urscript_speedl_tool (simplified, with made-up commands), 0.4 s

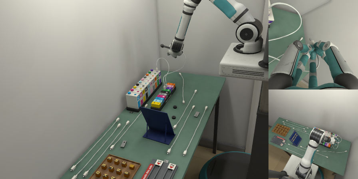R 229 699 1806, 3 52 85, 97 -22 10, 5, tips 0 -9 142, 14 -3 147, 10 8 143, -6 6 144, -9 -4 152. Base. Camera 1775, -5 48 88, 99 10 0

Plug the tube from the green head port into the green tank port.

speedl(in_tool([-0.004, -0.048, -0.039, 0.23, 0.09, -0.65]), a=5)
rq_move(255)
set_thumb([0.000, 0.000, 0.000])
set_index([0.000, 0.000, 0.000])
set_middle([0.000, 0.000, 0.000])
set_ring([0.000, 0.000, 0.000])
set_little([0.000, 0.000, 0.000])
set_base([0.000, 0.000, 0.000])
